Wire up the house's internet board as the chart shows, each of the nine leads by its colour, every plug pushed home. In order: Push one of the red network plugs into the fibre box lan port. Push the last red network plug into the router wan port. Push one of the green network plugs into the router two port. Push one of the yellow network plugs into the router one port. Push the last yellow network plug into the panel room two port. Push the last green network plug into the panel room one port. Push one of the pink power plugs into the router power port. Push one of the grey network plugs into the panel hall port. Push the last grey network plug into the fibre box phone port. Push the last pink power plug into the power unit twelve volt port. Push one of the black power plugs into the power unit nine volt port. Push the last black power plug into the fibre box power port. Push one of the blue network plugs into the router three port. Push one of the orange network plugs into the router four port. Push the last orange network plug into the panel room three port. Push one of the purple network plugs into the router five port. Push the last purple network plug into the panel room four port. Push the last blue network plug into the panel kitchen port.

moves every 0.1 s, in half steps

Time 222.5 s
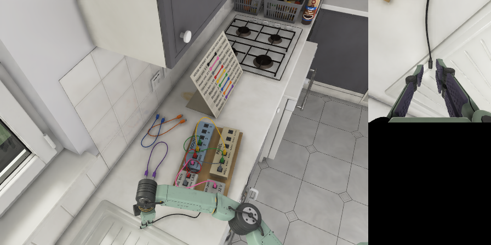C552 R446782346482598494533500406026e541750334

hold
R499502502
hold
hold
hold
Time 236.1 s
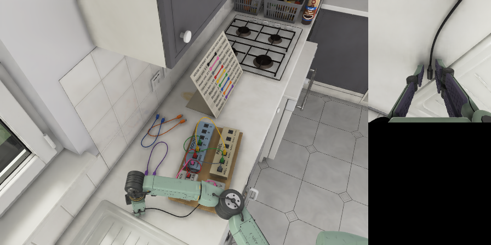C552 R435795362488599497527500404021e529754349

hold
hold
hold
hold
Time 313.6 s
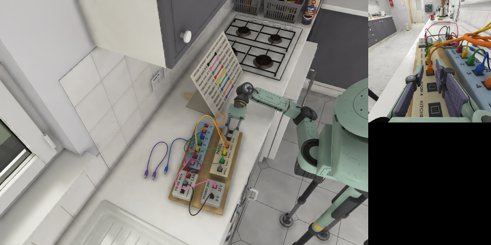C552 R541773447461533414410507544026e644793480

R500406511502546454500
R480400486500554447500
R461414467496554447500
R452430461492554452500
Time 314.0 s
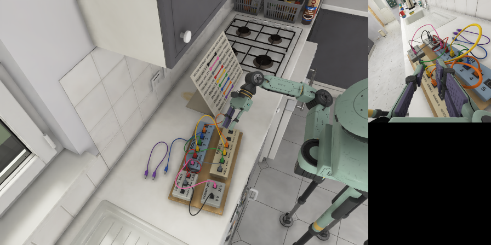C552 R536754444447550431441536572026e652762481

R455456466490544462500
R464474476493532474500
R478490490494516487500
hold
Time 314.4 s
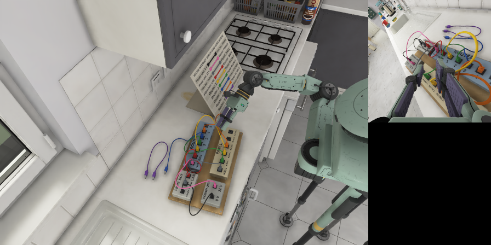C552 R530749439443556439463548579026e651743478

hold
R500500500
hold
hold
B500502500
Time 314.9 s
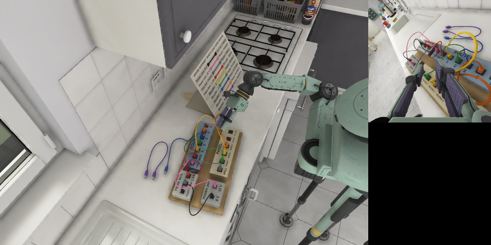C552 R530749440443555439462548579026e651743478

B502509500
B504518500
B507527500
B509533501
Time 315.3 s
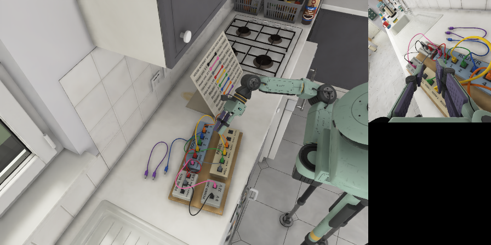C552 R525749432443555439462548579026e647743472

B510536501
B509535500
B508531500
B506525500
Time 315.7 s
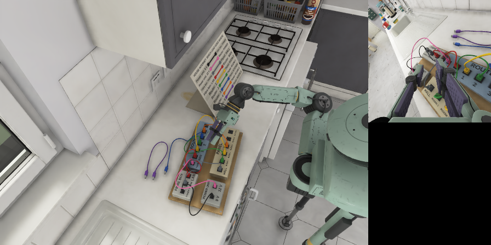C552 R517749420443556439462548579026e638743460

B504515500
hold
hold
hold
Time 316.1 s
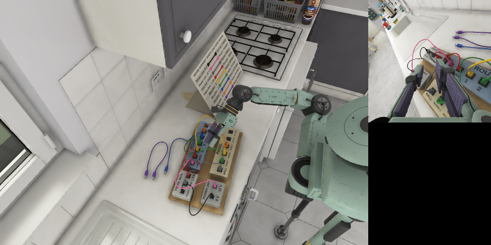C552 R516749418443555439462548579026e636743456

hold
hold
hold
hold
Re493518508
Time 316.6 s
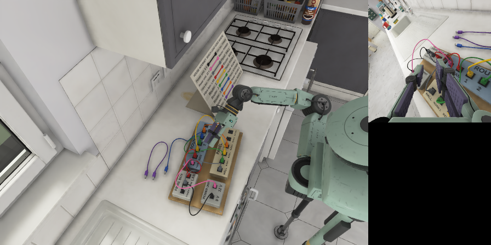C552 R516749418443555439462548579026e636743456

Re482548519
Re469566525
Re466570524
Re460572522
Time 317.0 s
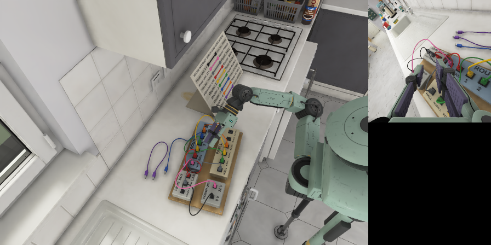C552 R516749418443555439462548579026e631755461

Re457574518
Re452570514
R492500497500506496500e453548511
R473498492495518483500e468492505
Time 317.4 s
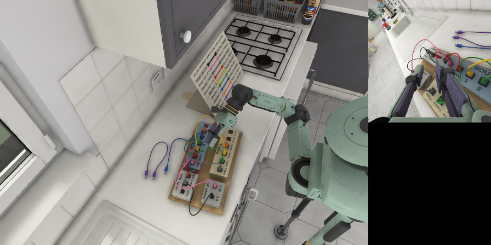C552 R515749418443556440464549579026e622769464

R448500485493534468500e472426500
R416514484489556449500
R394530487484572439500e432362481
R385542490483580436500e407368468
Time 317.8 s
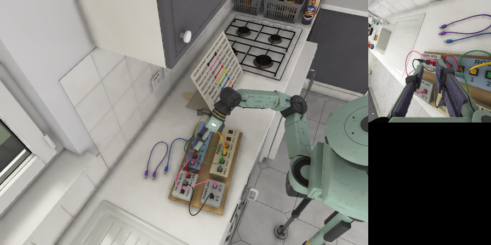C552 R499752415445570455512560579026e612748463

R381550493482584438500e375406465
R384554491483586441500e354452463
R386560492483588441500e339488458
R386566492485592441500e333502443
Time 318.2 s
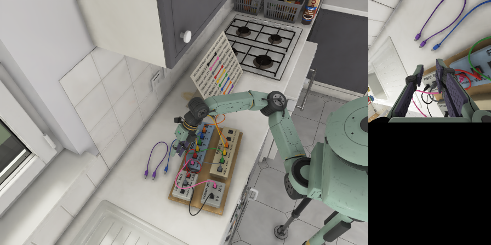C552 R475763414460588473577548543026e582736455

R389572493485592443500e343508429
R398574494482590444500
R418566497481578453500
R448552498483556464500
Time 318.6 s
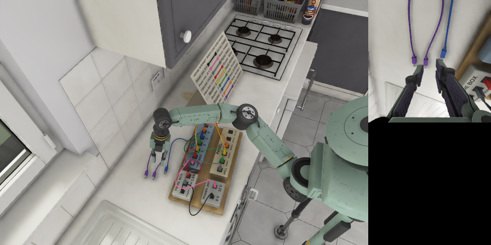C552 R454778413484596478598512482026e551738439

R472536500487534476500
R487518500493516489500
hold
hold
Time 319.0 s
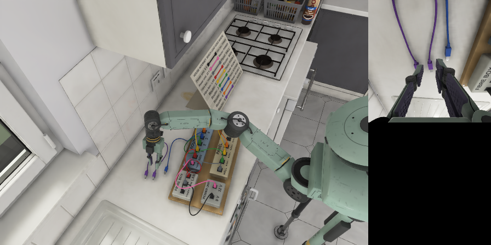C552 R450783413491596474594499466026e544741433

hold
R497514497500490500500
R495528490500482500500
R493542485500478500500
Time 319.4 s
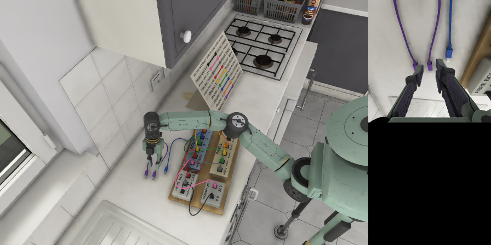C552 R449785412493596473596500472026e542743433

R493546485500482500500
R496542488500488500500
R499528491
R500516496
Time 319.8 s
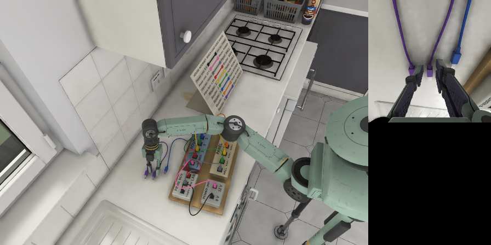C552 R448793409495596473598500481026e541747432

hold
R500500500
R500500500500500500474
hold
hold
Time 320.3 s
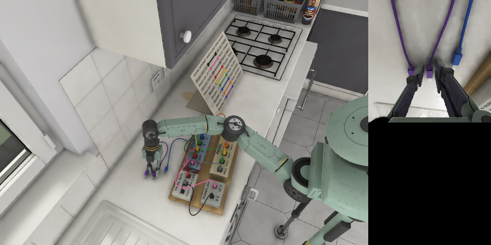C552 R448794409495596473598500481020e541748433

hold
hold
hold
hold
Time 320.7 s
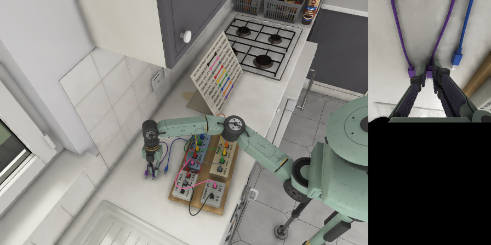C552 R448794409495596473598500481012e541748433

hold
hold
hold
R500486500
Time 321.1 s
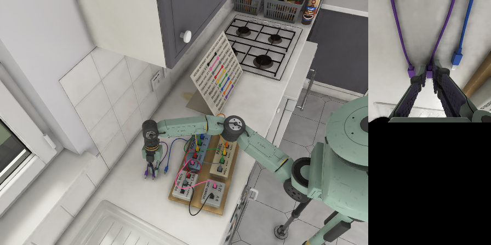C552 R448794409495596473598500481012e541748433

R500468500
R504444506502498501500
R511428517504496501500
R525424543511490504500
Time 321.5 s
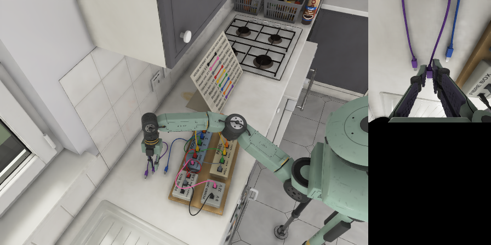C552 R450782411495597475599501484012e541742431

R540432566519484505500
R551440583528478506500
R554448586533472508500
R551450583538468507500
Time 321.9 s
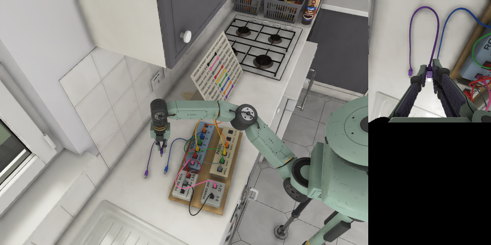C552 R461769428492600495600508502012e551733436

R548450573538468507500e557464525
R540450559538468507500e553476524
R538448554539468510500e554484528
R537444550539468510500e553494530
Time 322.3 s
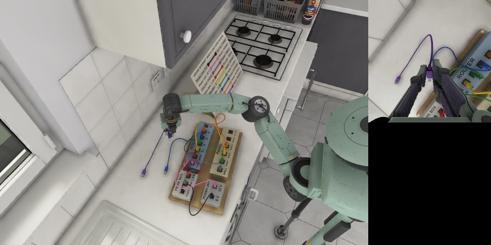C552 R469758441483596520595511529012e563726442

R535442549539468510500e552502532
R535442549538468512500e557496530
R537446550538468512500e567500531
R540448553538468514500e574510536
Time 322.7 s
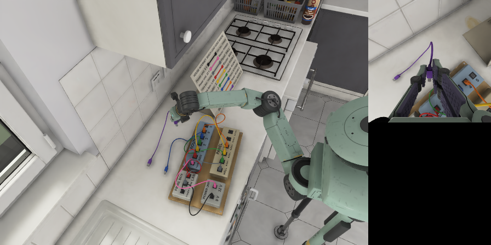C552 R478746452468585541584507553012e576726448

R543454556537468516500e582520539
R546464561536468518500e587544547
R552476568535468519500e599562549
R553492575530468524500
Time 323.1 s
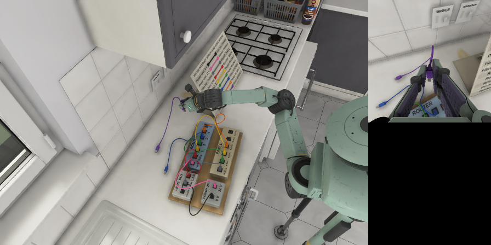C552 R488739465446567551569500573012e595735458

R556506578525466526500
R560516580521466529500
R564522575519466530500
R575532564517470530500
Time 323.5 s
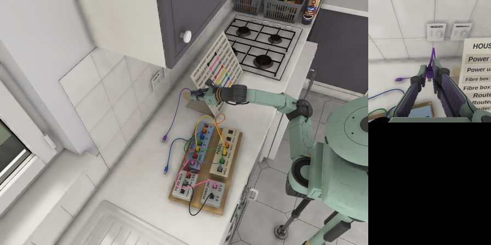C552 R501742481422546544549500587012e623758463

R581542547513478524500
R588552528508484518500
R588560511506490513500
R573570499503492510500
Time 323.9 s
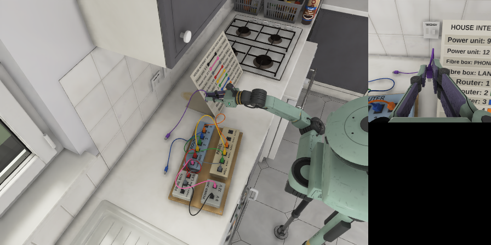C552 R520753486413532538540499592012e644784456

R557582495502492507500
R527592491502490505500
R499592485501488503500
R478570466499492502500
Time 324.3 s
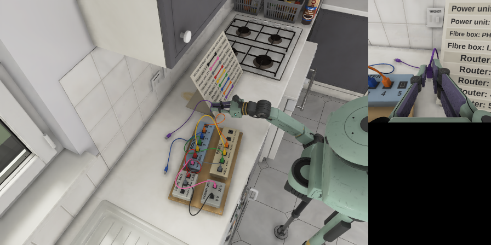C552 R524772483409528532533500594012e651805445

R472544449500496500500
R473520441500498500500
R475508442
R480504450e486502508
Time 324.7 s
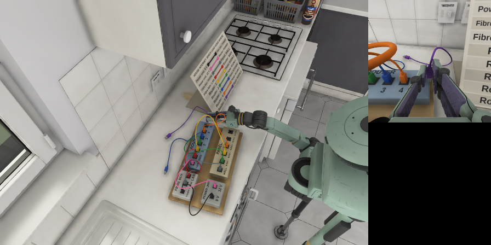C552 R518776471409527531532500595012e648811443

R486502463e491498507
R493500478
hold
hold
hold
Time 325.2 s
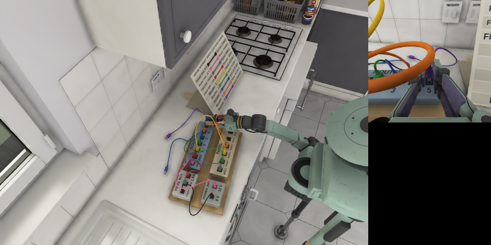C552 R517776467409527531532500595012e647811444

hold
R497500501503500499500
R497504501
R498510499
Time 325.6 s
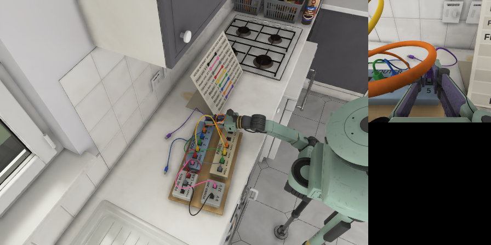C552 R517777467409528531532499595012e647811445

R500514500
R500514500
R500514500
hold
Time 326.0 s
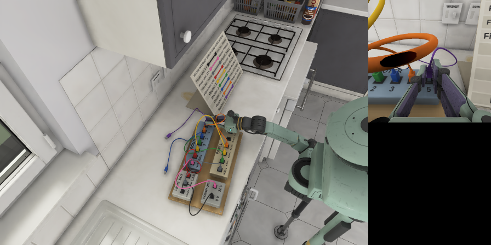C552 R517777467408525531532498595012e647814443

hold
hold
R500502500498500499500
R500492500499500502500
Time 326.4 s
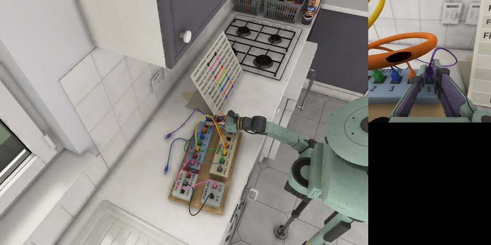C552 R517777467408525531532499595012e647814442

R500490500
R501494498501500503500
R500504500
R500512500
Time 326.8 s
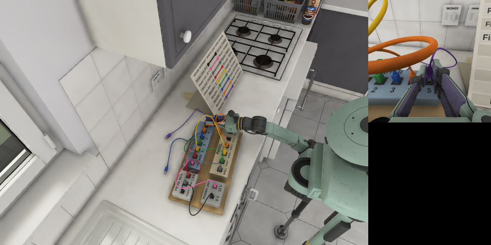C552 R517777467408524531532499595012e647814442

R500514500
R500512500
R500512500
hold
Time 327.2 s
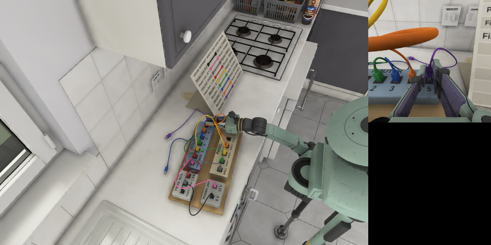C552 R517777467408521532532498595012e647817440

hold
hold
R497498501496500492500
R497488501497502490500
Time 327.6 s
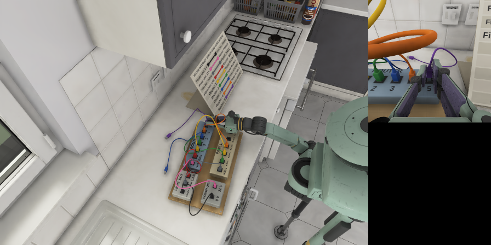C552 R517777467408525531532499595012e647816441

R497488501
R500496500501500498500
R500504500
R500510500
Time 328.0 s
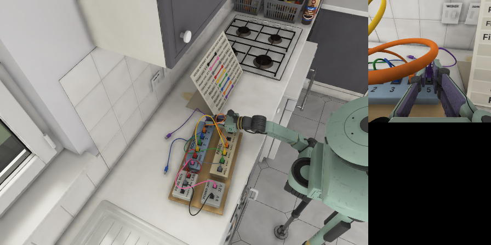C552 R517777467409526532532498595012e646813443

R500514500
R500514500
hold
hold
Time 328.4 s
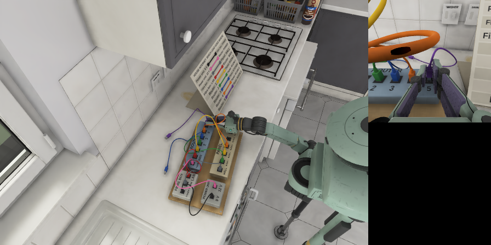C552 R517777467408524532532498595012e647815442

hold
R497500501494500487500
R497490501492498482500
R497488501
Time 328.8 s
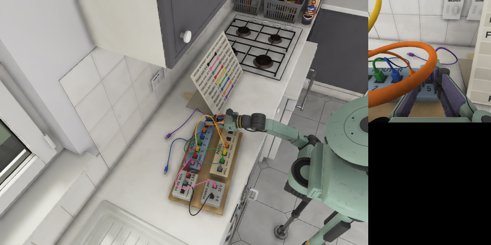C552 R517776467410532530532499595012e646809446

R500492500499500497500
hold
hold
R500502500
R501504498501500498500
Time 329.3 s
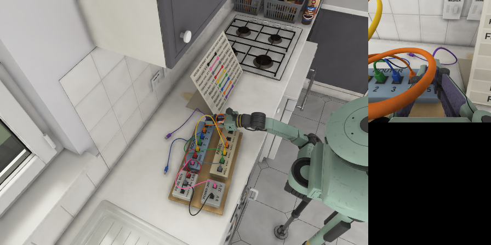C552 R517776467411533530532499595012e646807447

R499504497
hold
hold
hold
R502502501
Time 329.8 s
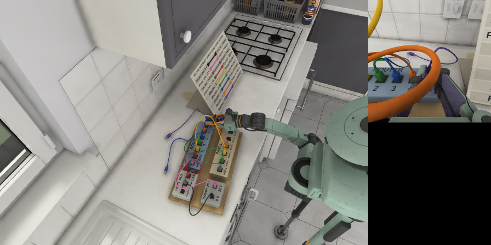C552 R517776467411534530532498595012e646807447

R502506501
R500510500
R500510500e504504495
R500508500e505500498
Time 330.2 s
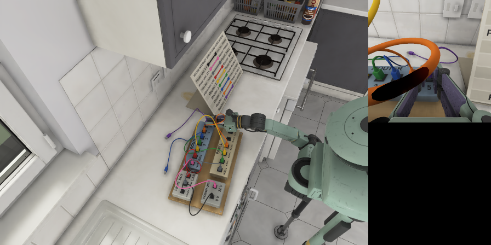C552 R517778467411533531532498595012e646808446

Re503498499
hold
hold
R497512501497500497500
